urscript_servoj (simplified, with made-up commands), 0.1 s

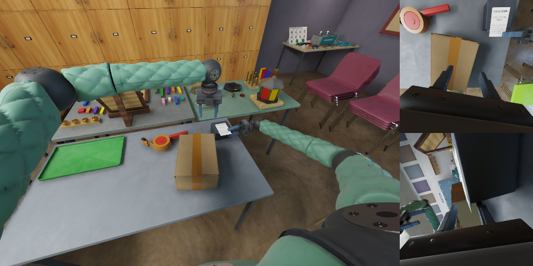R joints 33 56 -48 72 -30 76 -15, 766 -435 82, 6 99 -14, -1 -14 -99, 44. L joints 93 5 -94 91 92 -86 69, 695 -252 317, 0 0 -100, -30 -95 0, 60. Torso joints 747. Base. Camera 144 -33 751, 69 -22 -69, -31 -95 0
right: servoj([0.5838, 0.9734, -0.8365, 1.2602, -0.5183, 1.3300, -0.2666])
right: rq_move(152)
left: servoj([1.6234, 0.0811, -1.6367, 1.5864, 1.6124, -1.5014, 1.1981])
left: rq_move(116)
set_torso([0.747])
set_base([0.000, 0.000, 0.0000])

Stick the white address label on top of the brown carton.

right: servoj([0.5826, 0.9741, -0.8361, 1.2610, -0.5173, 1.3305, -0.2660])
right: rq_move(245)
